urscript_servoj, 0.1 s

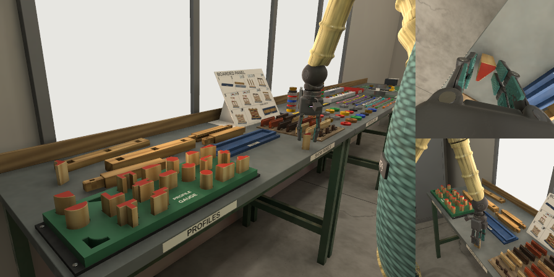R joints 164 26 -49 132 -11 -19 43, 353 -602 47, 0 0 -100, 100 7 0, 43. Torso joints 550. Base. Camera 300 518 354, 37 -88 -29, -92 -39 1
servoj([2.8543, 0.4466, -0.8497, 2.3039, -0.1919, -0.3239, 0.7503])
rq_move(157)
set_torso([0.550])
set_base([0.000, 0.000, 0.0000])

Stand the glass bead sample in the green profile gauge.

servoj([2.8495, 0.4413, -0.8491, 2.3070, -0.1920, -0.3158, 0.7525])
rq_move(209)
set_base([0.000, 0.000, -0.0003])
